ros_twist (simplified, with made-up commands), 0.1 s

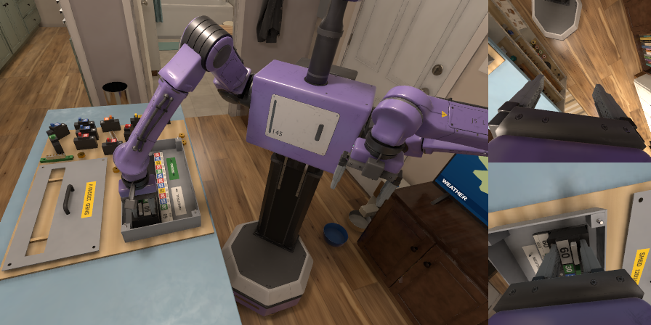R 460 -336 898, 0 0 -100, 71 -71 0, 39. L 299 198 1135, 0 0 -100, 0 100 0, 94. Base. Camera 806 108 1562, -70 -28 -66, -44 89 9

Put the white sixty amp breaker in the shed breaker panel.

right_twist: {linear: {x: -0.003, y: 0.001, z: -0.017}, angular: {x: 0.00, y: 0.00, z: 0.00}}
right_gripper: {position: 0.029}
left_twist: {linear: {x: 0.000, y: 0.000, z: 0.000}, angular: {x: 0.00, y: 0.00, z: 0.00}}
left_gripper: {position: 0.094}
cmd_vel: {linear: {x: 0.000, y: 0.000}, angular: {z: 0.00}}
